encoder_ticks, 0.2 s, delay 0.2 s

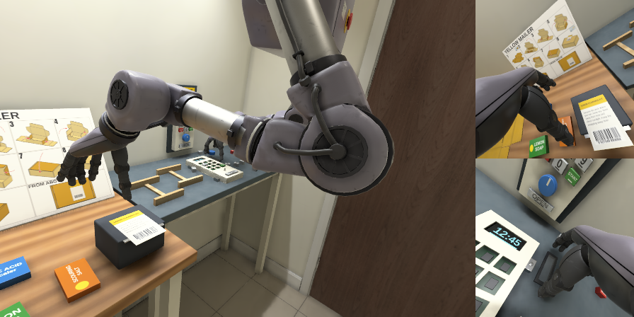R joints -7 21 83 12 -41 15, 430 -441 34, -1 -1 -100, 98 -21 0, 86, tips 15 -4 125, 25 97 126, 5 97 125, -11 40 66, -27 37 59. L joints -42 14 139 3 -60 12, 260 300 188, 0 0 -100, -100 0 0, 96, tips 15 12 123, 26 -105 124, 5 -106 125, -16 -106 122, -40 -102 103. Torso joints 698. Base. Camera -161 618 443, 38 -87 -32, -89 -43 13
1973,2286,2990,2186,1585,2215,86,15,-4,125,25,97,126,5,97,125,-11,40,66,-27,37,59,1571,2202,3630,2082,1367,2182,96,15,12,123,26,-105,124,5,-106,125,-16,-106,122,-40,-102,103,698,0,0,2048

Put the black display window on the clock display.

1983,2276,2948,2189,1620,2195,84,15,-2,125,25,95,126,5,94,125,-12,40,65,-27,37,59,1571,2202,3630,2082,1367,2182,96,15,12,123,26,-105,124,5,-106,125,-16,-106,122,-40,-102,103,698,0,0,2048
